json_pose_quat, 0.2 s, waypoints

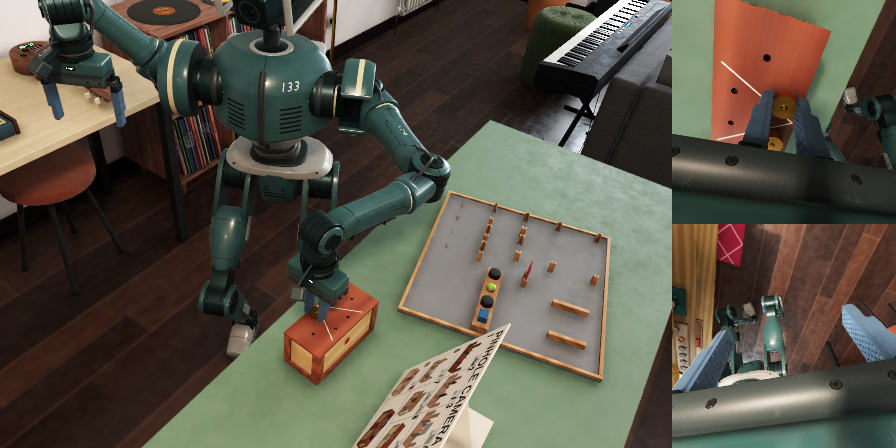R 393 -276 395, 0 0 -100, 0 -100 0, 110. L 554 189 110, 0 0 -100, -51 -86 0, 22. Base. Camera 1289 248 976, -76 -4 -65, -11 99 7
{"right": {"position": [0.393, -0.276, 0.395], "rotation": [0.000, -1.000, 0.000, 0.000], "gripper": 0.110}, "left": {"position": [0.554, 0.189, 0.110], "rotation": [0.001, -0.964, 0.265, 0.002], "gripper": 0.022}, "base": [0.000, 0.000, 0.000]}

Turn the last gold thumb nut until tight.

{"left": {"rotation": [0.001, -0.976, 0.216, 0.002], "gripper": 0.000}}
